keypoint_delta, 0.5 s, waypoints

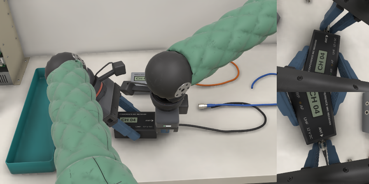R 44 575 556, 0 95 32, 3 -32 95, 19. L -29 579 561, 67 74 -2, -3 0 -100, 65. Camera 598, -2 65 76, 100 3 0

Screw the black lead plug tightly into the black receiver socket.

R498518463504463592503463550 L499501500503498509501498492
